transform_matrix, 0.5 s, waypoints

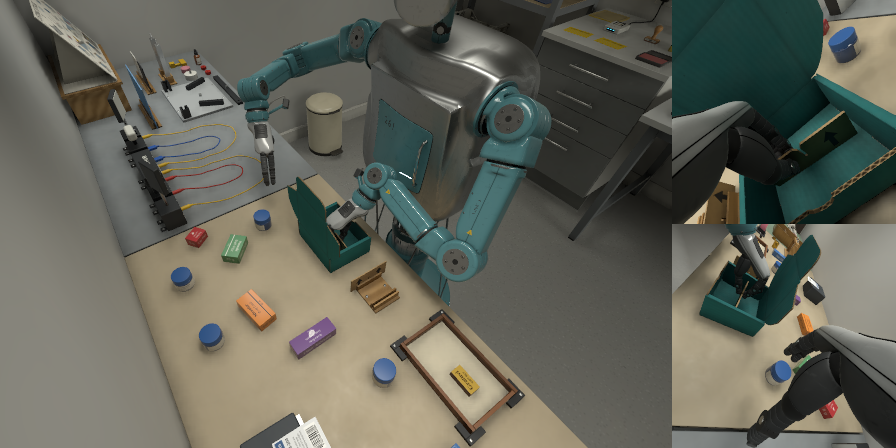R 400 -250 140, 0 0 -100, 42 91 0, 96, tips 15 -12 123, 21 106 124, 4 106 125. L 340 20 42, 5 -3 -100, -100 0 -5, 3, tips 14 -36 124, 20 -53 126, 4 -54 126. Base. Camera 710 560 835, -37 -55 -74, -83 56 0
right matrix: -0.905 0.424 -0.002 0.400 0.424 0.905 0.000 -0.250 0.002 -0.001 -1.000 0.140; gripper: 0.096; thumb: 0.015 -0.012 0.123; index: 0.021 0.106 0.124; middle: 0.004 0.106 0.125
left matrix: -0.005 -0.998 0.055 0.340 -0.999 0.003 -0.033 0.020 0.033 -0.055 -0.998 0.042; gripper: 0.003; thumb: 0.014 -0.036 0.124; index: 0.020 -0.053 0.126; middle: 0.004 -0.054 0.126
base: 0.000 0.000 0.000

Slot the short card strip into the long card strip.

right matrix: -0.905 0.424 -0.002 0.400 0.424 0.905 0.000 -0.250 0.002 -0.001 -1.000 0.141
left gripper: 0.017; thumb: 0.015 -0.030 0.124; index: 0.021 -0.063 0.125; middle: 0.004 -0.063 0.126
